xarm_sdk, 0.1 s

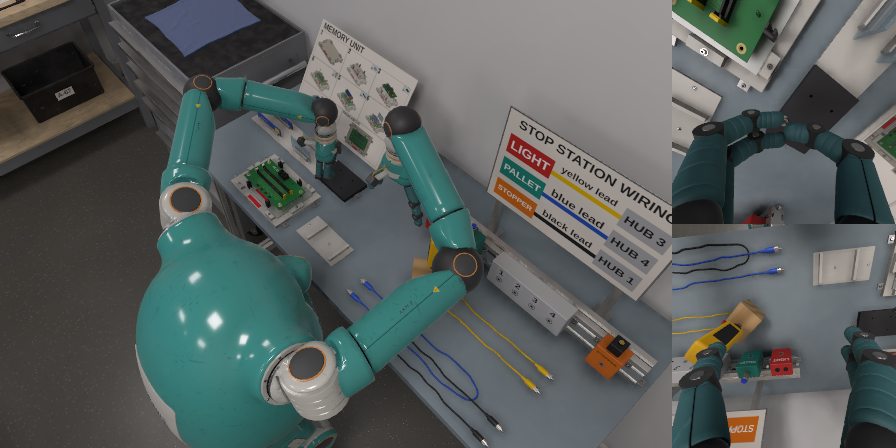R 439 19 260, 0 0 -100, 0 100 0, 126, tips 0 -75 146, 12 74 147, -12 74 147. L 459 321 77, 1 0 -100, 82 57 1, 0, tips 0 9 129, 12 -9 131, -12 -5 129. Base. Camera -109 -533 1206, 34 50 -80, 79 -61 -4
right.set_servo_cartesian([438.7, 18.6, 260.1, 179.8, -0.1, 179.9])
right.set_gripper_position(850)
right.move_thumb(0.0, -74.9, 145.6)
right.move_index(11.5, 73.7, 146.7)
right.move_middle(-11.5, 73.7, 146.7)
left.set_servo_cartesian([459.5, 320.6, 77.4, 179.6, 0.1, 124.4])
left.set_gripper_position(0)
left.move_thumb(0.0, 8.8, 128.9)
left.move_index(11.5, -8.5, 130.9)
left.move_middle(-11.5, -5.2, 129.4)
base.move(0.0, 0.0, 0.0)

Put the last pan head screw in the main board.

right.set_servo_cartesian([438.8, 18.3, 260.0, 179.8, 0.0, 179.9])
left.set_servo_cartesian([408.3, 335.0, 76.3, 180.0, 0.0, 124.4])
left.move_thumb(0.0, 7.6, 128.1)
left.move_index(11.5, -5.3, 129.5)
left.move_middle(-11.5, -5.1, 129.4)
